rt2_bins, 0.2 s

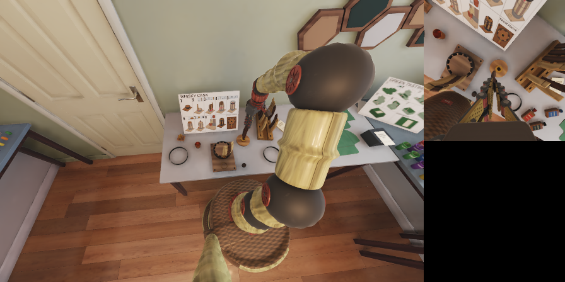R 482 -181 249, 0 -1 -100, 43 -90 1, 6. Base. Camera 41 172 945, 48 -13 -87, -26 -97 0

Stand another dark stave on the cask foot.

0 121 138 128 129 129 197 255 128 128 128
